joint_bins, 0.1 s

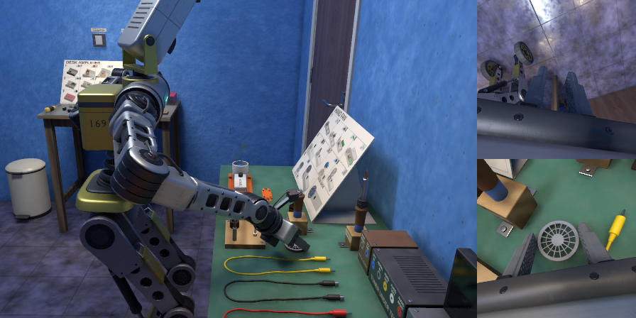R joints 53 81 -84 111 -110 16 2, 458 -302 20, 62 41 -67, 55 -84 0, 58. L joints -63 9 103 113 -109 115 75, -118 534 113, 0 0 -100, 65 76 0, 27. Torso joints 378. Base. Camera 217 -1203 570, 9 94 -33, 100 -9 2

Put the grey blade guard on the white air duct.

128 128 128 128 128 128 128 109 128 128 128 128 128 128 128 62 128 128 128 128
